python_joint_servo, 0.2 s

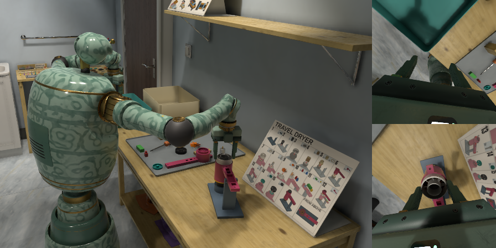R joints 81 97 -67 106 130 -113 -2, 367 -532 171, -1 0 -100, 76 -65 0, 62. L joints 107 64 -86 116 139 -121 105, 439 301 210, 0 0 -100, 19 -98 0, 80. Torso joints 274. Base. Camera -628 -1230 792, 68 63 -38, 68 -73 3
right.servo_j([1.407, 1.685, -1.174, 1.857, 2.276, -1.980, -0.029])
right.gripper.move(0.062)
left.servo_j([1.873, 1.123, -1.497, 2.032, 2.431, -2.119, 1.836])
left.gripper.move(0.080)
torso.move(0.274)
base.move(0.000, 0.000, 0.000)

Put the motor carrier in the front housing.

right.servo_j([1.399, 1.689, -1.188, 1.862, 2.255, -1.948, -0.045])
right.gripper.move(0.056)
